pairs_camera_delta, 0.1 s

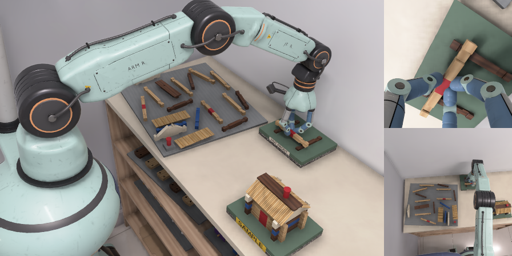R 304 5 1226, -7 81 58, 84 -27 48, 7, tips 0 -16 147, 6 7 144, -7 7 144. Base. Camera 828, 0 -78 -63

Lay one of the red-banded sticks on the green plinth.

position x=-1 y=+3 z=+3 rotation rx=-0.1 ry=+0.4 rz=-0.4 grip=-7 thumb thumb_x=+0 thumb_y=+12 thumb_z=-6 index index_x=-7 index_y=-8 index_z=-5 middle middle_x=+7 middle_y=-8 middle_z=-5
